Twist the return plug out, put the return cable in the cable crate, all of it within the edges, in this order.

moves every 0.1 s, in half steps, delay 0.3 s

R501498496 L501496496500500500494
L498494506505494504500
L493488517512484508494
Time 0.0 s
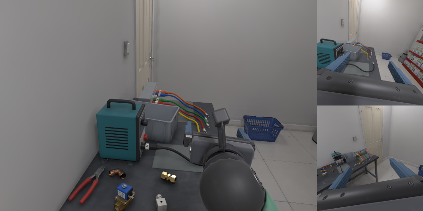C522 R725519409433514573572487569110e878552347 L534559362514507599599505486110e599641251

L490484533517476513500
L489484543520472516494
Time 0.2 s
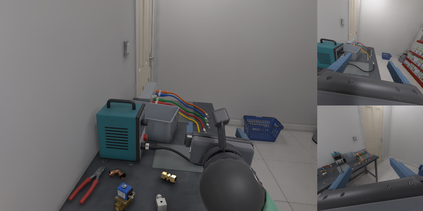C522 R725519409433514573572487569110e878552347 L534559362514507599599505486104e599641251

L488486553522470517500
R503496497 L487486559524470518494
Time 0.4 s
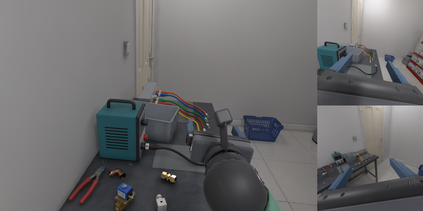C522 R724519409433514573572487569110e878552347 L533558364507502600599509493098e601643254

L487488565526472518500
L489492566526474518494
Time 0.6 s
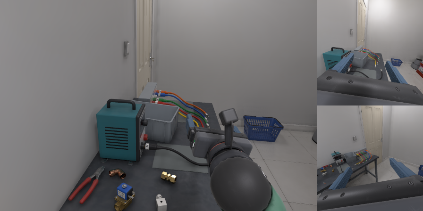C522 R725519409433514573572487569110e878552347 L532557369497495600599516504092e604646260

L490496568526472518500
R501498496 L493498567526474518494
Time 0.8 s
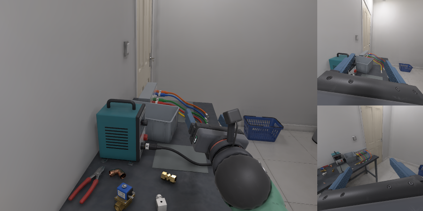C522 R725519409433514573572487569110e878552347 L530556376487486598597521515086e609650268

L495500565528474519500
L496504561528474517494e573514603
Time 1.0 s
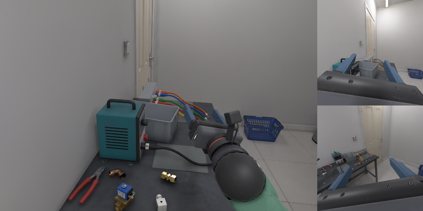C522 R725519409433514573572487569110e878552347 L529555383480476595593525526080e615654279

L496506555527474514500e575510598
L495508553528472512494e572504595
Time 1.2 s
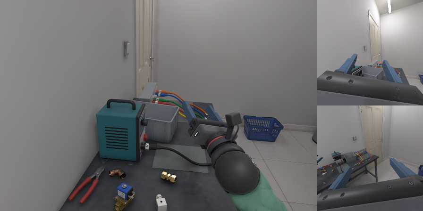C522 R725519409433514573572487569110e878552347 L528555391473466590588529537074e621656289

L495510544529472507500
L495514536529470502500
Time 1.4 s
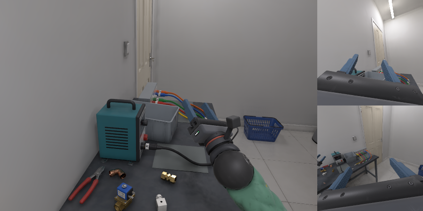C522 R725519409433514573572487569110e878552347 L528556397467456583583529548068e628658299

R501496496 L494516525528472498500
L493518515525474493500e603470629
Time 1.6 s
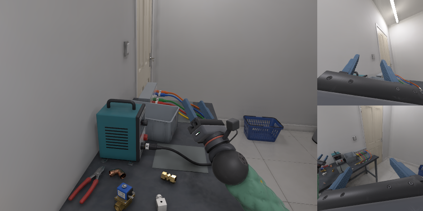C522 R725519409433514573572487569110e878552347 L527557403461447575576527559062e636658308

L493522508526476489500e611456640
L492526500527478485500e614438649
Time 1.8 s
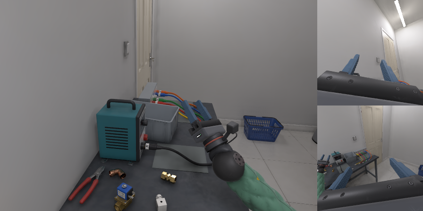C522 R725519409433514573572487569110e878552347 L526559406454439565569521569062e644658318

L490528493529480481500e611422652
L485532487530484478500
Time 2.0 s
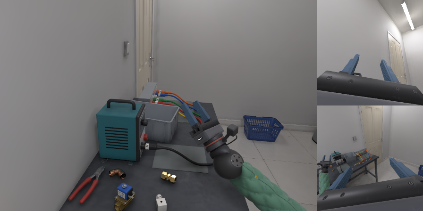C522 R725519409433514573572487569110e878552347 L526561408449436557565515574062e655655331

L478532483529486473500
L471532479526488468500
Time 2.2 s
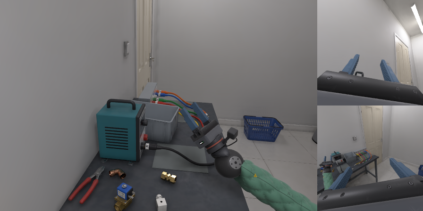C522 R725519409433514573572487569110e878552347 L525565408440434544558502581062e666650346

L468530476523492465500
L465528477521496465500
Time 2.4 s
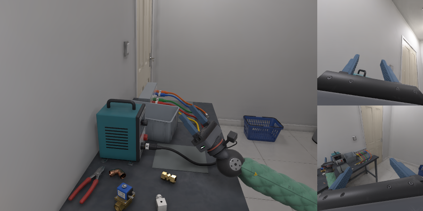C522 R725519409433514573572487569110e878552347 L523568407432435534553488584062e675642359

L463528483515496463500
L464526489510496461500
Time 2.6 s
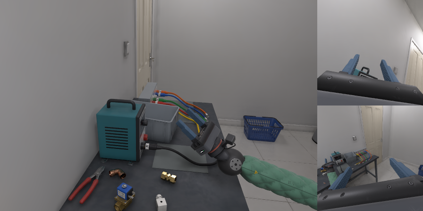C522 R725519409433514573572487569110e878552347 L520572405424440526548475584062e680636367

L468526497504496459500
L472528502497496461500e431566404
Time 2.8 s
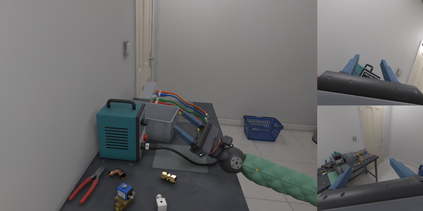C522 R725519409433514573572487569110e878552347 L517575403417449521544463582062e681634369

L478528510490496464500e430550421
L484524518484498464500e431532446
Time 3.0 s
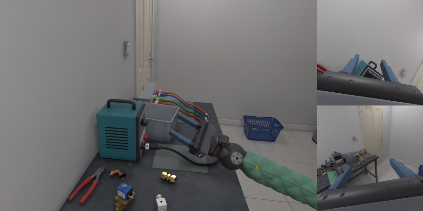C522 R725519409433514573572487569110e878551347 L513578403410460519537456582062e679637366

L489522524477500466500
L491520529472502467500
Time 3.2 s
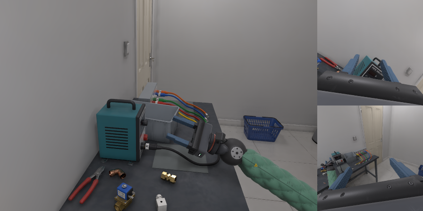C522 R725519409433514573572487569110e878552347 L510581403405473518529453583062e671645354

L491518529472504469500
L491514529474504469500
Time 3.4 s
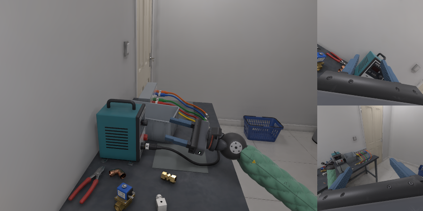C522 R725519409433514573572487569110e878552347 L509583406403486518523455586062e663649347

L493514529474504469500e461484532
L498516533471504471500e468478545
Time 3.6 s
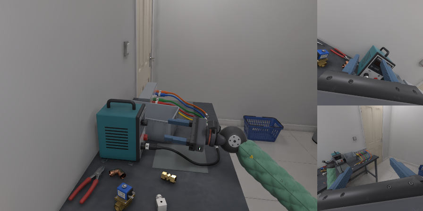C522 R725519409433514573572487569110e878552347 L508586409402499520518461590062e657651345

L498518533469504470500e471476550
L500522535469504470500e470474552
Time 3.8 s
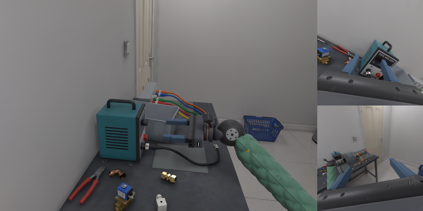C522 R725519409433514573572487569110e878552347 L507588412403511520516468593062e651650345

L502522534471502471500e461476539
L502526534471500471500e443482523
